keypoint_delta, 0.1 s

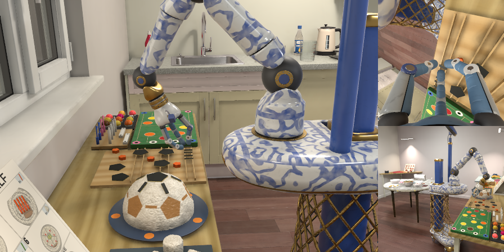R -28 439 1161, 46 89 2, -86 44 24, 16, tips 0 -16 146, 14 8 146, -14 8 146. Base. Camera 536, -1 31 95, 100 2 0

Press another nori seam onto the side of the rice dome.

R506529530513490510506499494t500500500i500500500m500500500 B500500500
